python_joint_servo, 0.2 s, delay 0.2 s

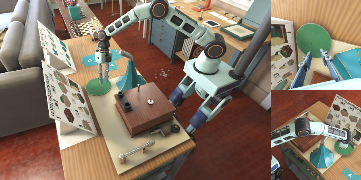R joints 41 57 7 68 20 56 15, 598 -293 72, 24 30 -92, -85 -40 -35, 36. Torso joints 341. Base. Camera 767 506 794, -32 -62 -72, -90 44 1
arm.servo_j([0.710, 0.997, 0.119, 1.187, 0.357, 0.979, 0.254])
arm.gripper.move(0.036)
torso.move(0.341)
base.move(0.000, 0.000, 0.000)

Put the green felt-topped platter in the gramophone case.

arm.servo_j([1.014, 1.217, 0.332, 0.941, 0.431, 1.189, -0.298])
